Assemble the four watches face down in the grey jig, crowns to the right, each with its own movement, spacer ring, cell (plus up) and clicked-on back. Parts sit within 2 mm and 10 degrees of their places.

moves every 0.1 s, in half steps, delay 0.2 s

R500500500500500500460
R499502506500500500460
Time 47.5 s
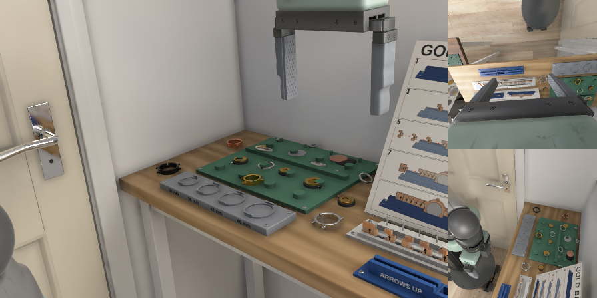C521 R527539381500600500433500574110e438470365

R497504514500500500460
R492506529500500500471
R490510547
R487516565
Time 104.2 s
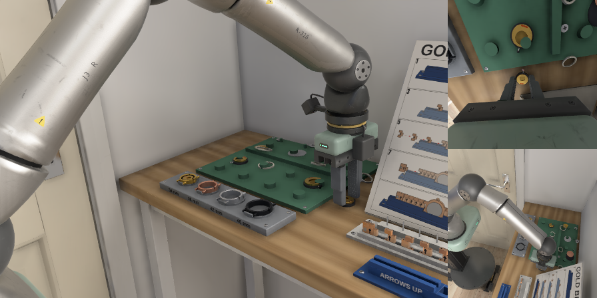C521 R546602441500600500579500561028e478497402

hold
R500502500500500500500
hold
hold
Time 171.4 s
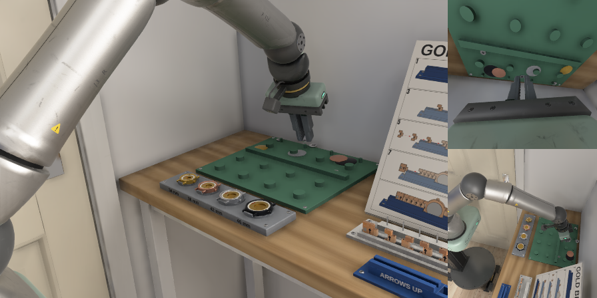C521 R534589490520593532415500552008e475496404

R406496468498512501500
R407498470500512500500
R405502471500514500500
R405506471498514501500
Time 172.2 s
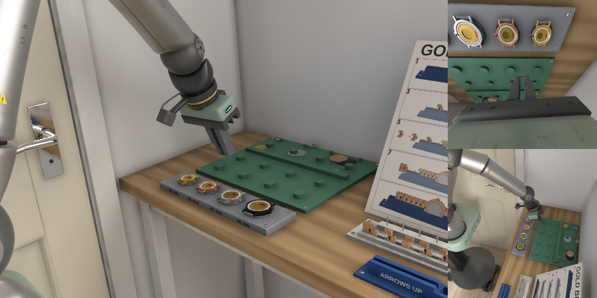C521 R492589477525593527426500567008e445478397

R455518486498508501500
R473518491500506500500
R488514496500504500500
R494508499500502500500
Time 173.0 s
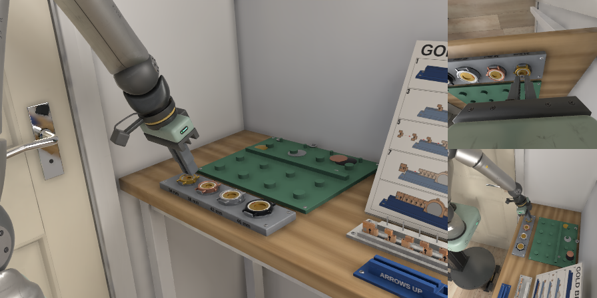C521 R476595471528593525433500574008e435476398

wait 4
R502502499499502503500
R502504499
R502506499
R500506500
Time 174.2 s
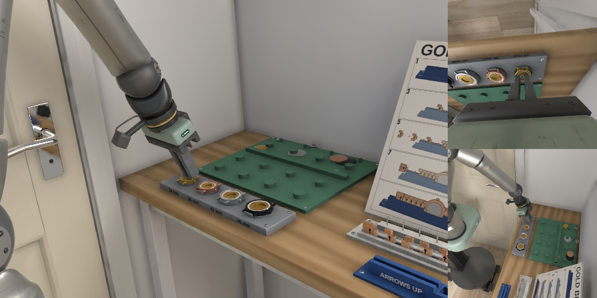C521 R476596471527593525433500574008e436476399

hold
R500500500500500500506
hold
hold
hold
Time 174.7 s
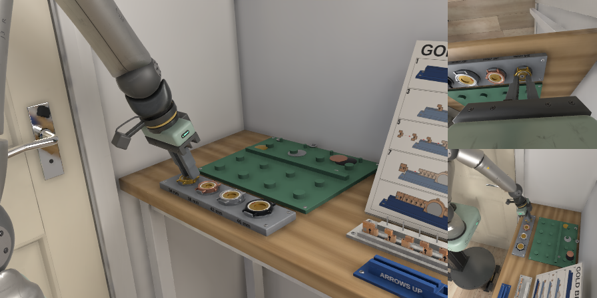C521 R476596471527593525433500574014e436476399

hold
hold
R500496504
R500492507500500500485
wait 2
R500498500
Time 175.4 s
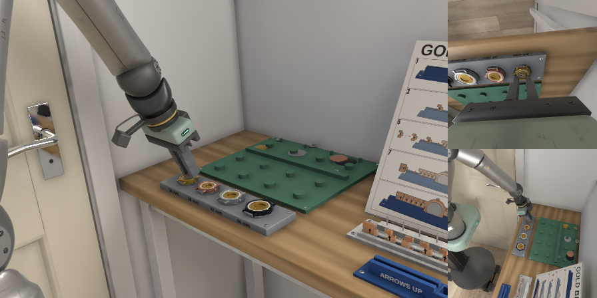C521 R476595472527593525433500574000e436476399

hold
R500502500
R500506500
R500508500
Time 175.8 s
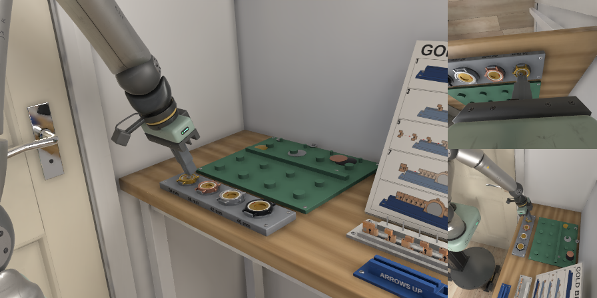C521 R476595472527593525433500574000e436476398

R500510500
R500512500
R500516500
R500518500
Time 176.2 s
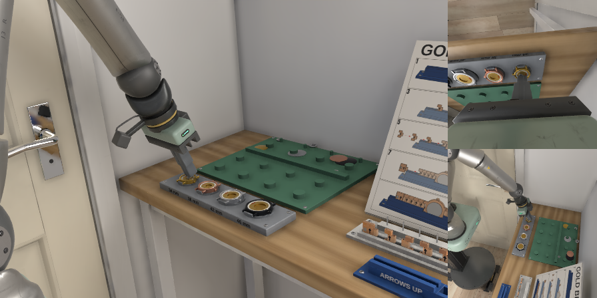C521 R476596472527593525433500574000e436477399

R500518500
hold
hold
hold
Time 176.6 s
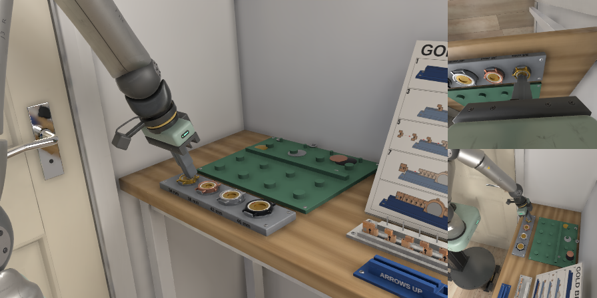C521 R476596472528593525433500574000e436477400

R500514500
R500508500
R500496500
R504484500500500500519
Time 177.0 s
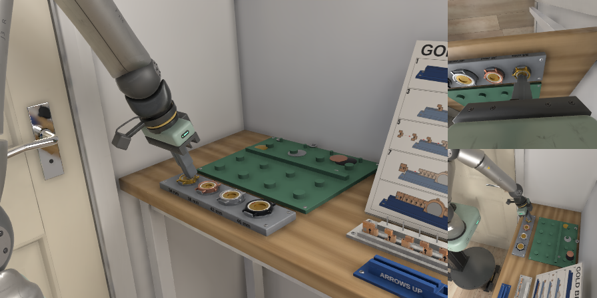C521 R476596472528593525433500574000e436477400

R522474500500500500500
R540472500498500501500
R564478499498500504500
R583482499496500505500
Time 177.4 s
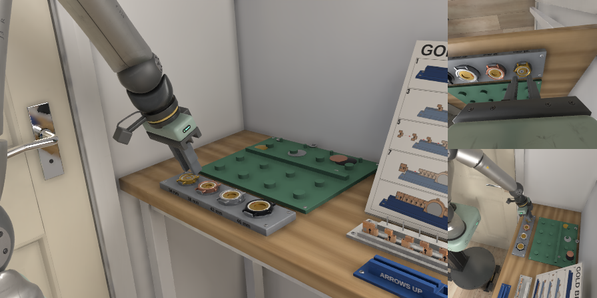C521 R478593472528593525433500574019e436476398

R597486499496500505500
R603490501496500505500e564520504
R606496498494500506500
R606500498494500506500
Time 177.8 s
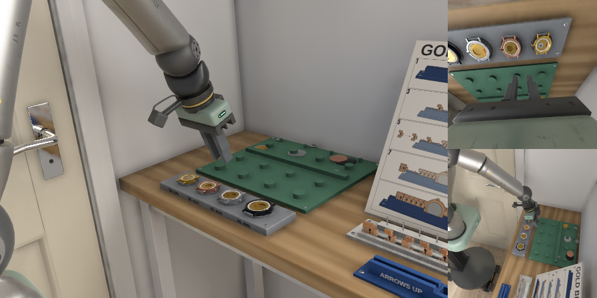C521 R495589472525594522433500574019e445478397

R602504499494500506500
R605508497494500506500
R606514498496500505500
R600518500496500505500
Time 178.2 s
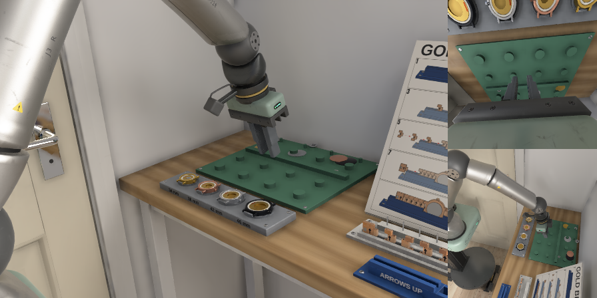C521 R518589472520596518433500574019e461485399

R587522499496500505500
R573524498495500503500
R548524500497500502500
R529524500497500502500
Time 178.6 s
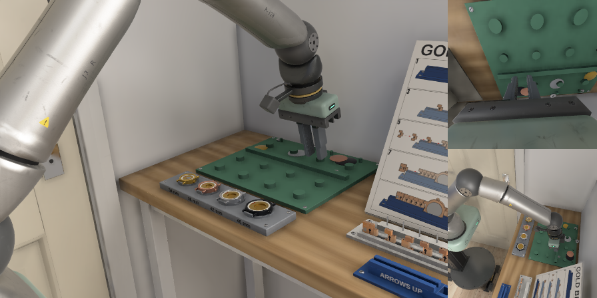C521 R540593471515598514433499574019e476496403

R514518500
R504512500498500501500
hold
R500502500
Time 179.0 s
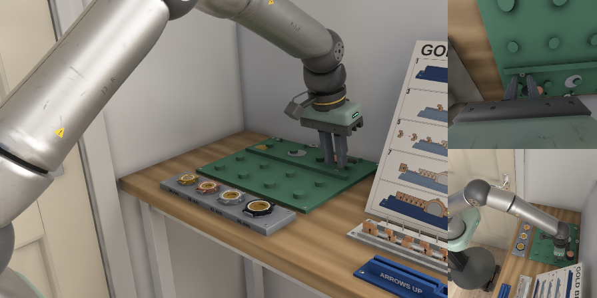C521 R548597471513598512433500574019e482503406

hold
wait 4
R500502500
R500504500
R501506502
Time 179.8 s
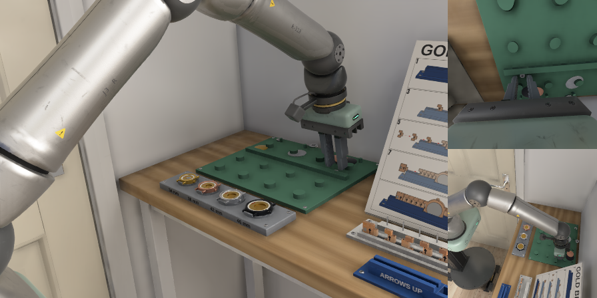C521 R548598471513599511433500574019e482503406

R501506502
R501508502
R501508502
R501506502
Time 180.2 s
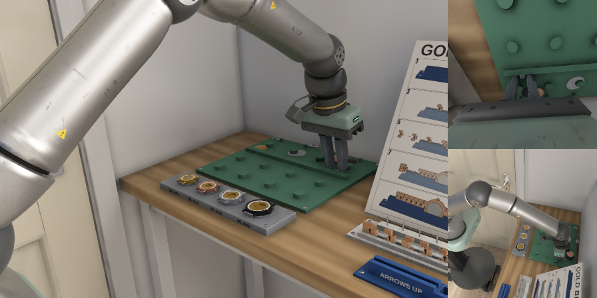C521 R548599471513599511433500574019e482504406

R500504500
R500504500502500499490
hold
hold
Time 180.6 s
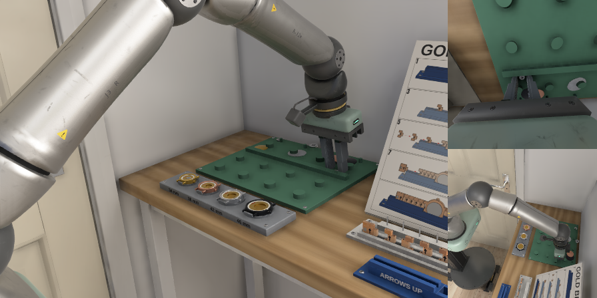C521 R548601472513599512433500574018e483505407

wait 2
R502500499
hold
R500500500
hold
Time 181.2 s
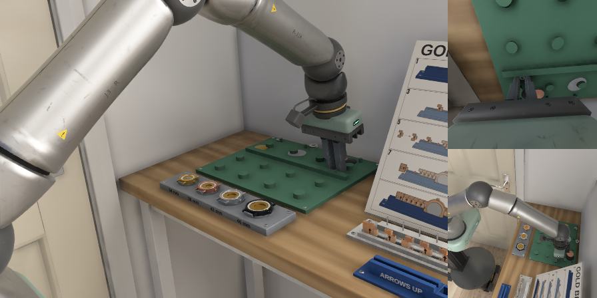C521 R548601472513598512433500574011e483504407

hold
R500494500
R500488500
R497480499
R492472498
R473466496
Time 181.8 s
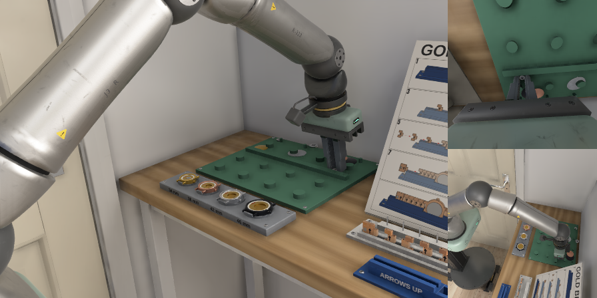C521 R548599472513598512433500574011e482504406

R451466491
R429468486
R413474483
R400482481
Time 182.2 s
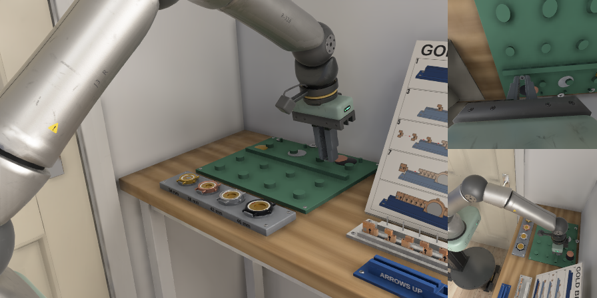C521 R542593470513598512433500574011e477498404

R397488481
R397494481
R397498481
R397504481
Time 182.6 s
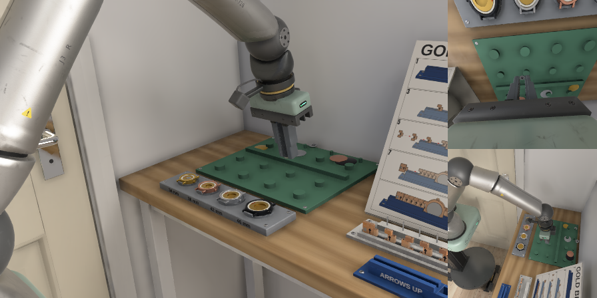C521 R521588466514598512433500574011e464486398

R399510480
R413516483
R429518486
R450520492
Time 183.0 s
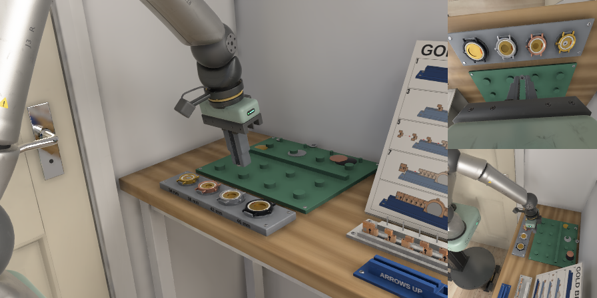C521 R499589462514598512433500574011e451478393

R468520494
R484516498
R494510499
R498506501
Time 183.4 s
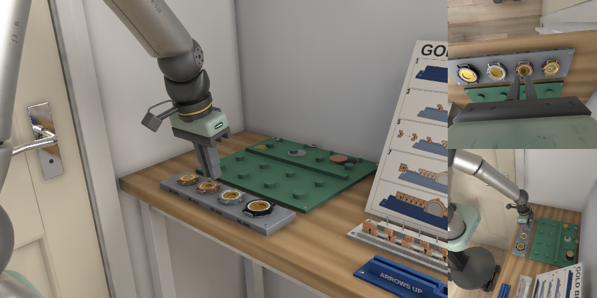C521 R487593460513598512433500574011e446476393

hold
hold
hold
hold
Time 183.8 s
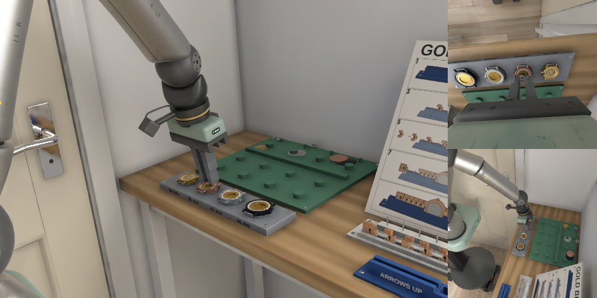C521 R486595460513598512433500574011e446477393

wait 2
R499502498
hold
R499504498
hold
R500506500
R500506500
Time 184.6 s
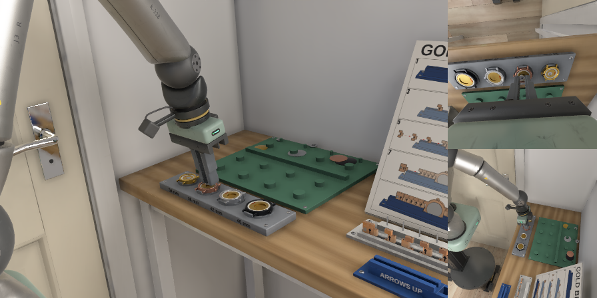C521 R486596459513598512433500574011e446477393

hold
R499502498
hold
hold
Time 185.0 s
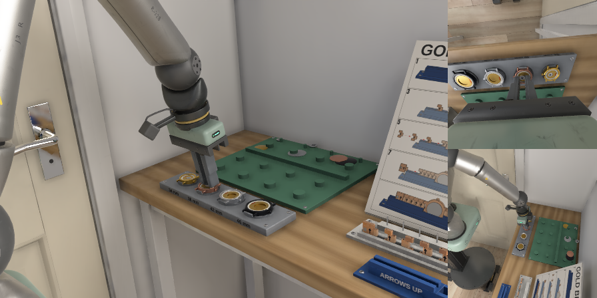C521 R486596459513598512433500574011e446477394

R500500500500500500506
hold
hold
hold
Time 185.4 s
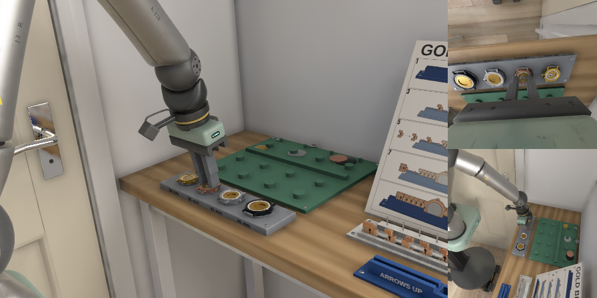C521 R485597459513598512433500574017e446477394

R503496501
R500492500500500500483
R497494499498500504500
R497498499494500509500
R497502499489500512500
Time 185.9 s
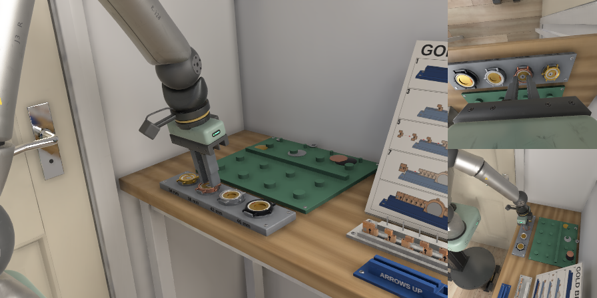C521 R486596459513598512433500574008e446477394

R494502499485500514500
R496502500487500513500
R497502499490500511500
R497500499
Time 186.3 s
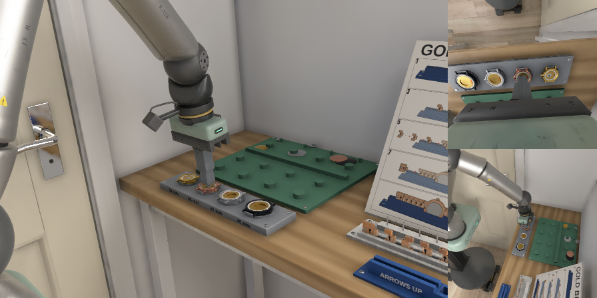C521 R485596459505600504433500574000e449478396

hold
R499502498
R500506500
R500508500
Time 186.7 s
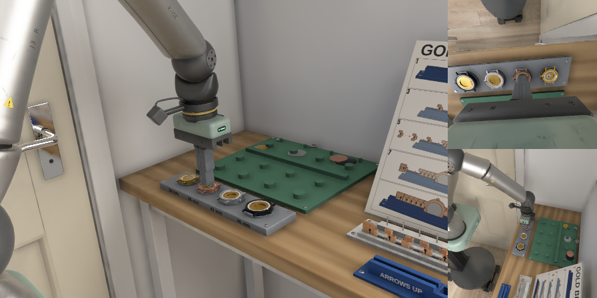C521 R484596459500600500433500574000e451480397

R500508500
R500510500
R500512500
R500512500
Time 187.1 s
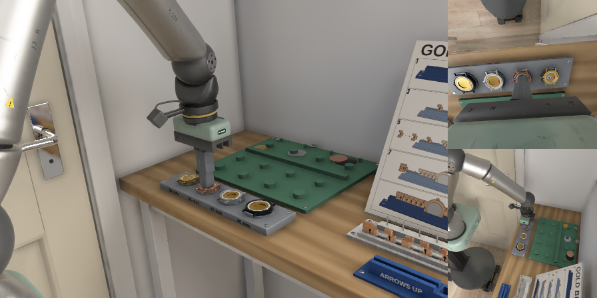C521 R484597459500600500433500574000e452480398

R500514500
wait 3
R500510500
R501502502
R502492503
R505480508502498499523
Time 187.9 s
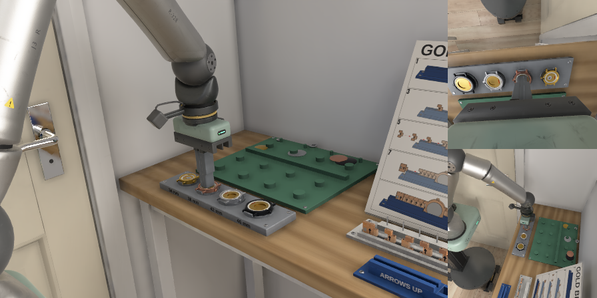C521 R484597459500600500433500574000e452480398

R515472524503496498500
R526472540505496497500
R540478562508494497500
R550482577509490496500e536528529
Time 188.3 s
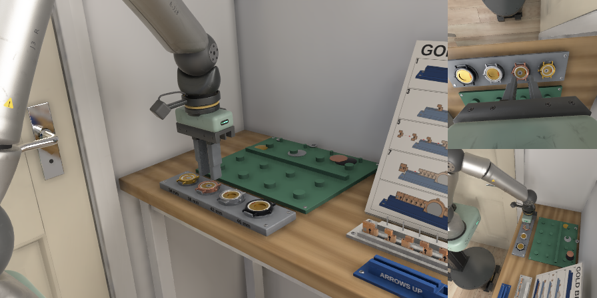C521 R487593463501600502431499573023e452480397

R556488587510488494500e540534536
R557492589512488492500e538538540
R557496592512488492500e537542543
R560498592512488490500
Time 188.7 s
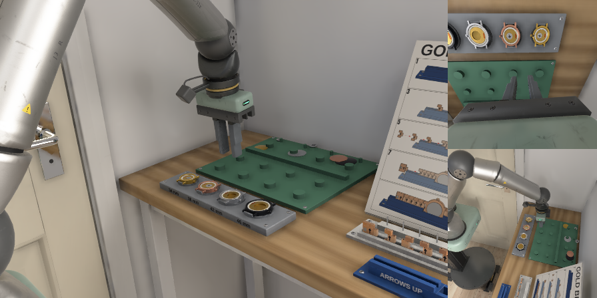C521 R498589480504600509426497567023e458485403

R560502592514486489500
R558506591514486489500
R560512590512486490500
R556516587512488490500
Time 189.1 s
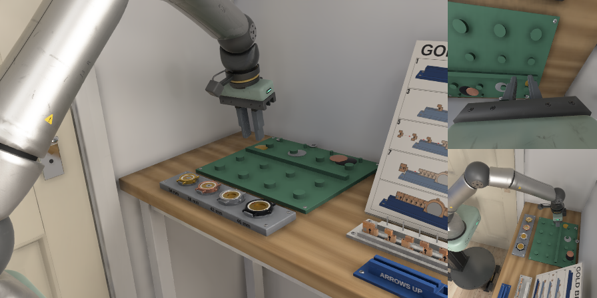C521 R511589500510598519420497559023e466496413

R550520577512488490500
R538522563511488491500
R526522545509490492500
R516522528507494493500
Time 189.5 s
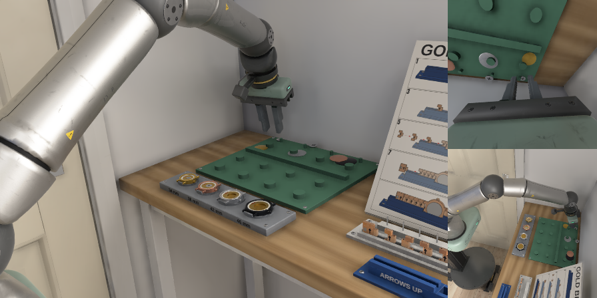C521 R522593518514595528414498551023e473510424

R509516513506496494500
R506510506
R503506501502498499500
hold
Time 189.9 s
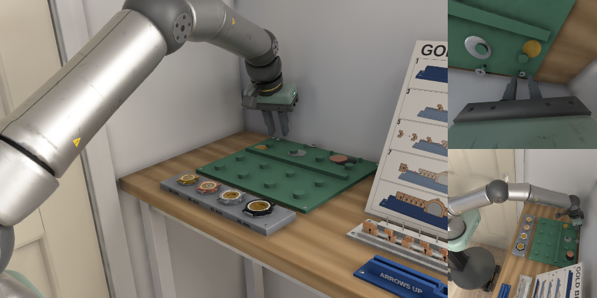C521 R525597524517593533412500547023e475517427

hold
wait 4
R500502500
R499504503
R500506504502500499500
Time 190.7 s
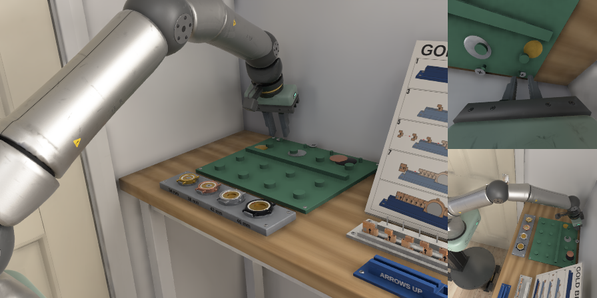C521 R526597523517593533411500546023e475517427

R500508504
R501508502
R501508502
R501506502
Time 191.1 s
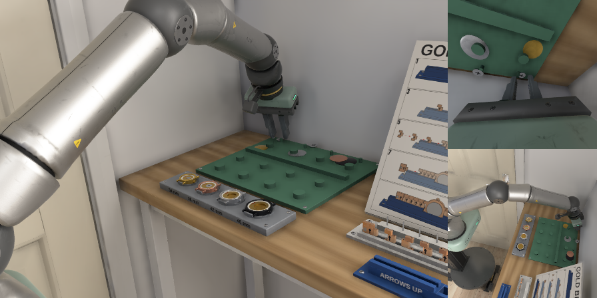C521 R526599524517592534411500546023e475518428

R501504502
R501502502
hold
hold
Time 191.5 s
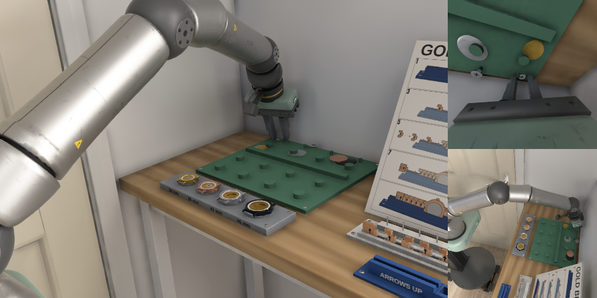C521 R526600525517592534411500546023e475519428

R500500500499500498490
hold
R500500500500500500500
hold
R500500500500500500497
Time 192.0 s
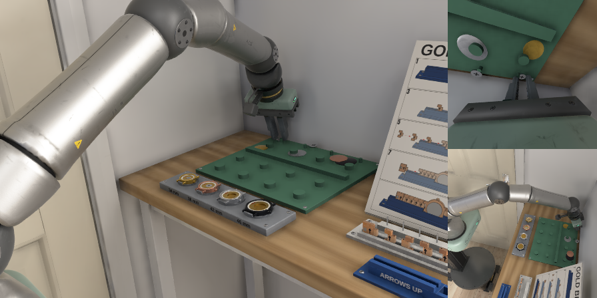C521 R526600525518593533411500546015e475519429

hold
hold
R500496500
R500490500
R499482498
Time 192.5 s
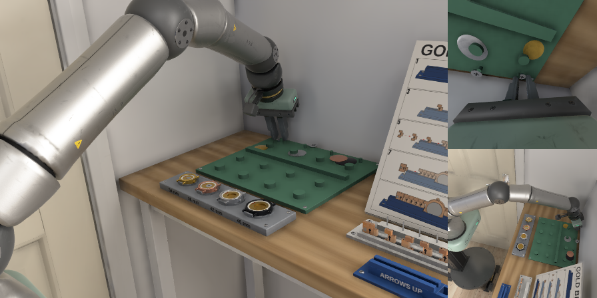C521 R526600525518593533411500546015e475519429

R498474494
R493470478500502500500
R485470462500504500500
R478472440500506500500
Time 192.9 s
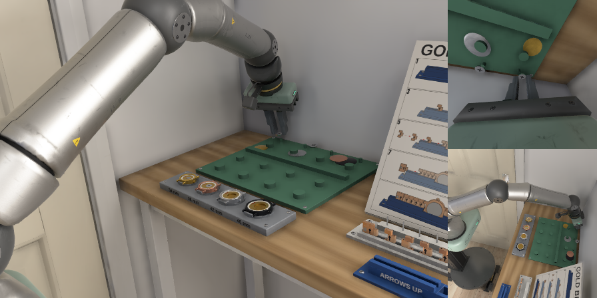C521 R526595524518592534411500547015e475517428

R472476423498508501500
R466480410498510501500
R464484407500510500500
R463490405500510500500
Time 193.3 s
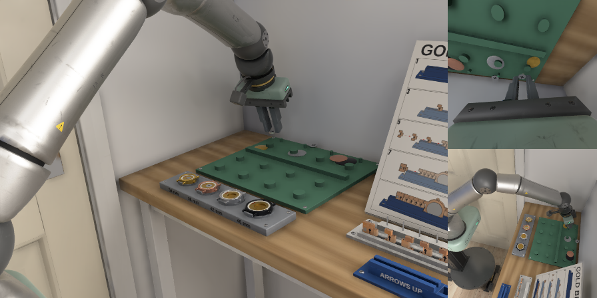C521 R520590509520593532414500551015e470503418

R464494404498512501500
R464498404498514501500
R464500404498512501500
R463502405498512501500
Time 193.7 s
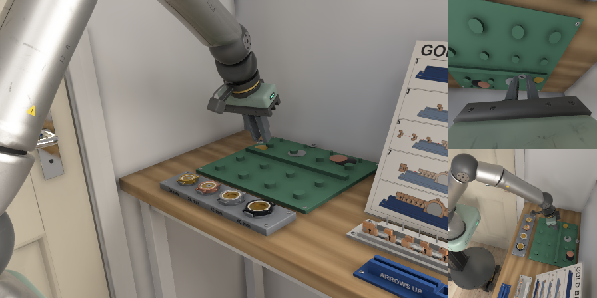C521 R512588488523592531419500559015e461488405

R464504404500514500500
R465508406500512500500
R466512410498512501500
R471516421498510501500
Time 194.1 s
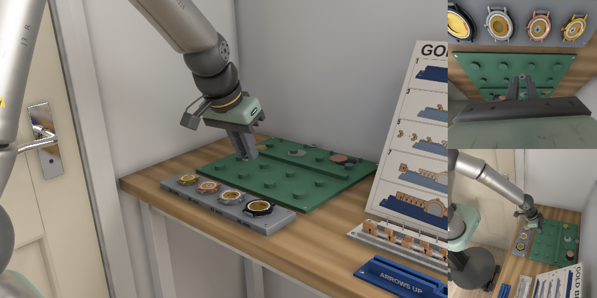C521 R504588467526592529425500566015e451478393

R476518437500508500500
R485520455500508500500
R490518473500508500500
R494514487
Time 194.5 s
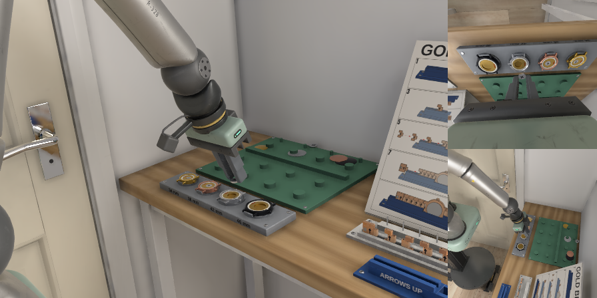C521 R498592451528592527430500572015e443474385

R498510494500502500500
hold
R500502500
hold
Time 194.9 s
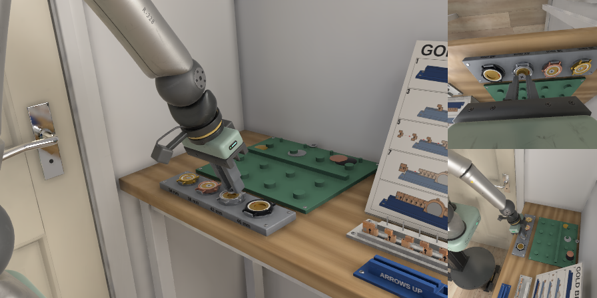C521 R497595448529592526433500574015e442473385

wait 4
R500502500
hold
R500504500498500501500
R500504500
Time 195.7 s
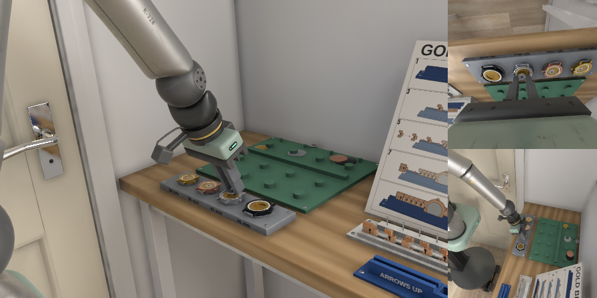C521 R497595448529592526433500574015e442473386

R500504500
R500504500
R498504501
R498504501
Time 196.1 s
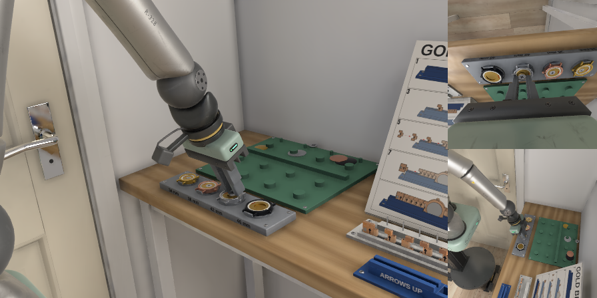C521 R497596448528593525433500574015e443474386

R500502500
hold
hold
hold
R500500500500502500507
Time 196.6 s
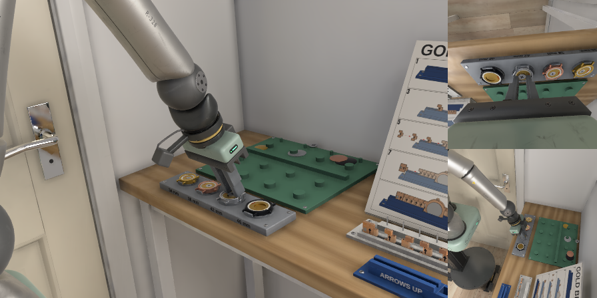C521 R497596448528593525433500574015e443474387

hold
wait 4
R500496500
R500492500500500500478
R500494500498500504500
